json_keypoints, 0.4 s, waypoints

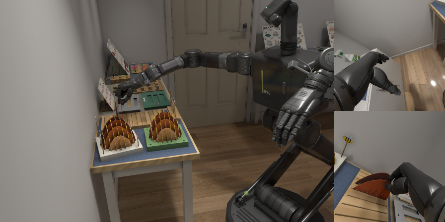R 617 -522 119, 37 -18 -91, 82 -40 41, 0, tips 15 38 124, 16 54 126, 6 43 74, -10 40 66, -21 39 60. L 384 300 230, 0 0 -100, -100 0 0, 96, tips 15 12 123, 21 -106 124, 4 -106 125, -13 -107 122, -28 -104 102. Base. Camera 1027 755 629, -43 -81 -40, -87 49 -5
{"right": {"points": [573.2, -500.5, 228.6, 608.8, -518.1, 115.0, 625.2, -526.0, 123.1], "thumb": [15.1, 38.3, 124.5], "index": [16.2, 54.2, 126.1], "middle": [6.1, 43.3, 74.2], "ring": [-9.8, 40.3, 65.8], "little": [-21.5, 39.0, 59.8]}, "left": {"points": [384.0, 300.2, 350.5, 325.8, 300.3, 230.6, 441.8, 300.4, 230.4], "thumb": [15.1, 12.0, 123.1], "index": [21.1, -105.7, 124.2], "middle": [4.0, -106.2, 125.3], "ring": [-12.5, -106.9, 121.6], "little": [-28.1, -104.4, 102.2]}, "base": [0.0, 0.0, 0.000]}

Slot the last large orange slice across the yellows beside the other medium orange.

{"right": {"points": [587.6, -508.6, 239.5, 609.0, -518.4, 121.4, 626.3, -526.8, 126.9], "thumb": [16.1, 51.1, 120.6], "index": [18.3, 39.2, 121.1], "middle": [6.1, 43.3, 71.2], "ring": [-9.8, 40.3, 62.8], "little": [-20.4, 39.0, 56.8]}, "left": {"points": [383.9, 300.3, 350.5, 325.8, 300.3, 230.5, 441.8, 300.4, 230.4]}}
